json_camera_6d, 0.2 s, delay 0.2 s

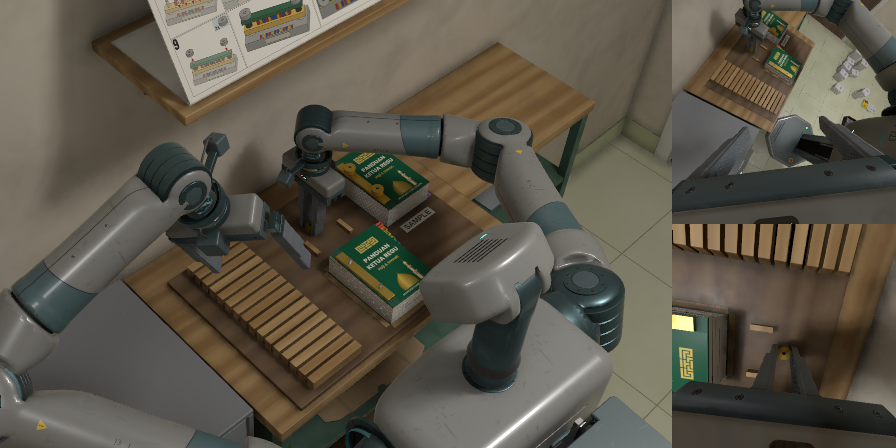R -50 1 1998, -4 67 74, -69 -55 46, 22. L -110 53 1421, 33 41 85, 94 -6 -33, 128. Base. Camera 1512, 5 -67 -74
{"right": {"position": [-0.050, 0.001, 1.998], "rotation": [-0.719, 0.496, -0.488, -0.694, -0.554, 0.460], "gripper": 0.022}, "left": {"position": [-0.110, 0.053, 1.421], "rotation": [0.090, -0.908, 0.409, 0.941, -0.057, -0.333], "gripper": 0.128}, "base": [0.000, 0.000, 0.000]}

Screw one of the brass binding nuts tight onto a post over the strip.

{"right": {"position": [-0.046, -0.014, 1.975], "rotation": [-0.594, 0.581, -0.557, -0.803, -0.463, 0.375], "gripper": 0.000}, "left": {"position": [-0.110, 0.052, 1.421], "rotation": [0.090, -0.908, 0.410, 0.942, -0.057, -0.332], "gripper": 0.128}, "base": [0.000, 0.000, 0.000]}
